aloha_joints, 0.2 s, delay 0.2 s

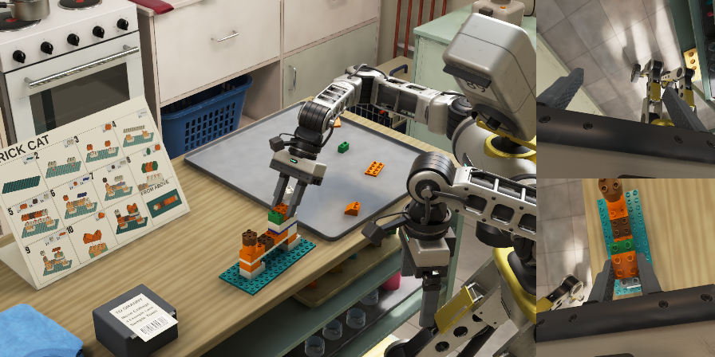R joints 87 52 -80 115 -98 69 18, 472 -125 117, 36 36 -86, 72 -69 1, 30. L joints 5 121 19 106 127 -102 23, 318 377 283, 0 0 -100, 0 -100 0, 110. Torso joints 308. Base. Camera 631 1316 1081, -7 -85 -52, -100 9 0
[0.085, 2.114, 0.324, 1.843, 2.218, -1.772, 0.408, 1.00, 1.524, 0.903, -1.393, 1.999, -1.703, 1.205, 0.309, 0.28, 0.308, 0.000, 0.000, 0.000]

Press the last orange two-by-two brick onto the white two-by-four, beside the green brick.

[0.076, 2.120, 0.327, 1.838, 2.220, -1.769, 0.406, 1.00, 1.494, 0.906, -1.409, 1.999, -1.729, 1.181, 0.306, 0.00, 0.308, 0.000, 0.000, 0.000]
